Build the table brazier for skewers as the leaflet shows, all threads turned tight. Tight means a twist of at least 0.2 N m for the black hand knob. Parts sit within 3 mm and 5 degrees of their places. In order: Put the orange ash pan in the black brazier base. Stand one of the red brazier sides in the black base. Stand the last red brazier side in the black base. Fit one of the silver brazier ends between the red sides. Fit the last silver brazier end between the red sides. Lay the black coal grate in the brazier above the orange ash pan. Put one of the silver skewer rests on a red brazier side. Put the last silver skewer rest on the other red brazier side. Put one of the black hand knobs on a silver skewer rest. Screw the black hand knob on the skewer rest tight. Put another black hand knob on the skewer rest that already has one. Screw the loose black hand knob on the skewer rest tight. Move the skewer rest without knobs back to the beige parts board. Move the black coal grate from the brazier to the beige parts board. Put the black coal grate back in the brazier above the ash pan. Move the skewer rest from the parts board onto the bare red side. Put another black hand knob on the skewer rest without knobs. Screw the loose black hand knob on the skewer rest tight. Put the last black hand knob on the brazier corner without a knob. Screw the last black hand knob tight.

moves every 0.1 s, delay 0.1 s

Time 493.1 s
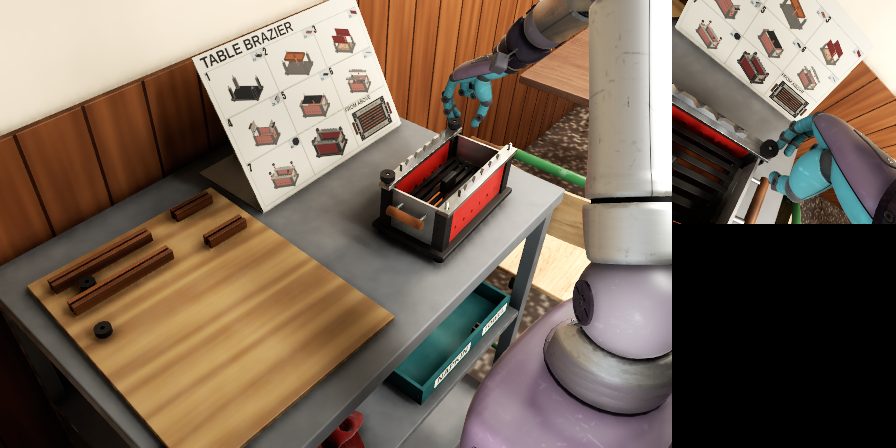C540 R559656503500600500422500563029t515525624i524569626m506569625r490540566l479539560e576558414

R485499489500478500500
R492499492500475500500
R498499496500474500500
R500499498500475500500i500501500
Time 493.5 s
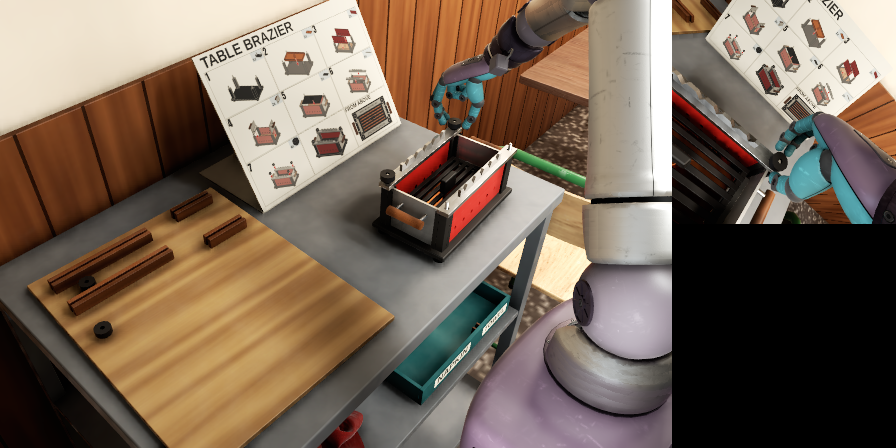C540 R555656500501600500411500545028t515525624i524568625m506569625r490540566l479539560e577560416

R500499499500482500500
hold
hold
hold
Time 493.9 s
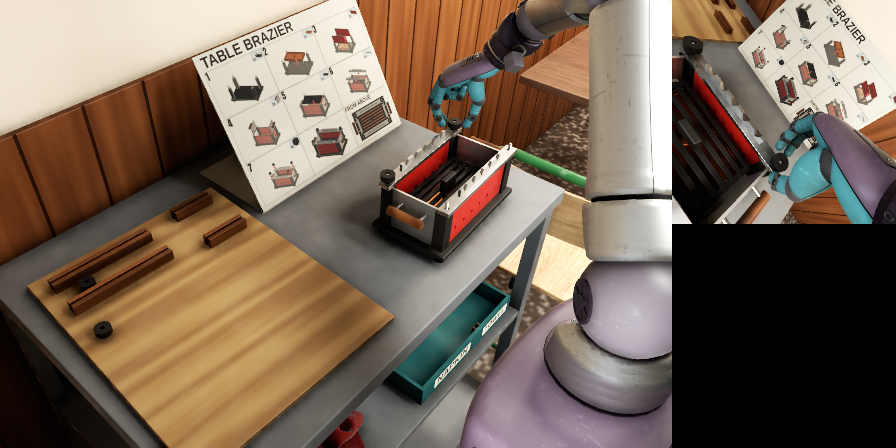C540 R555656500501600500404501528029t515525624i524569625m506569625r490540566l479539560e579563419

hold
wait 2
R500499498500500501500t500505500i500496500m500495500
hold
Rm500495500
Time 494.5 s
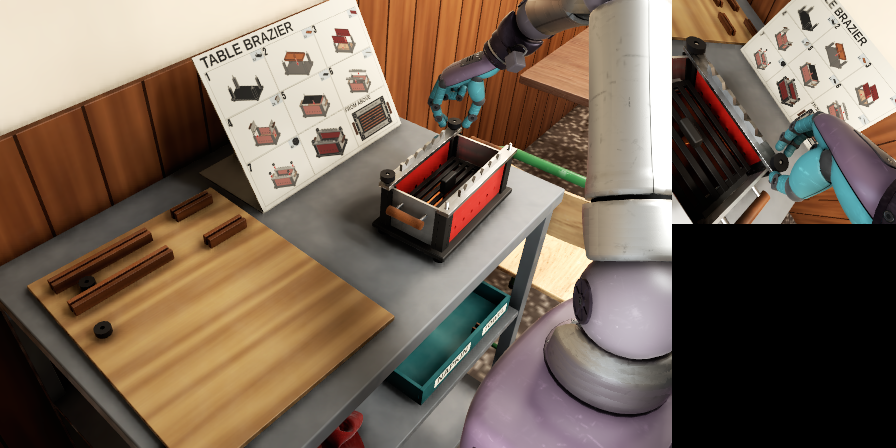C540 R555656500500600500404500527023t515528624i524566625m506565625r490540566l479539560e579563419

Rt500499500i500496500m500499500
R500499499500501500500
Ri500496501
Ri500496500
R500500499500502500500t501507498i500498499m500496498r500500499
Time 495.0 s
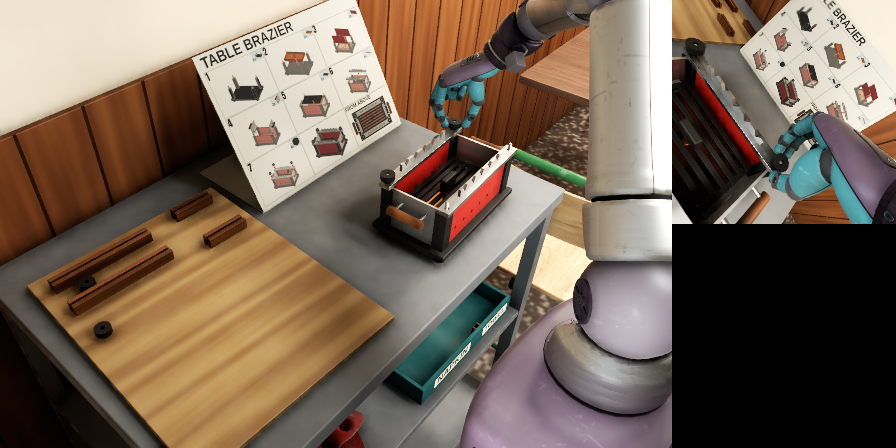C540 R555656500500600500404500528022t515526624i524562626m506565626r490540566l479539560e579563419

R501500499500508500500t502520494i499492496m499490496r500500497l500500498
R501500499500514500500t503526492i498489496m499488495l501500497e492492491
R500499498500519500500t502524492i498489496r500500497
R499499499501522500500r500500497l501501497
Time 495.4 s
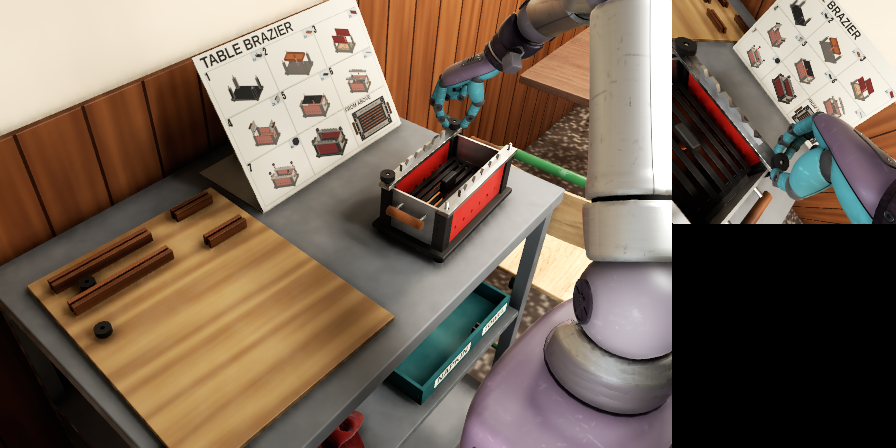C540 R555657500500600500407500536017t515530624i524561625m506563625r490540564l479539557e578562418

R499499499501523500500i498489496m500488495
R500499500500524500500r500500497l500500498
R500499500500524500500t505526490i498488496m500487495r500500497l500500498
R500499500500524500500t506525491i498489496m500488495l500500498
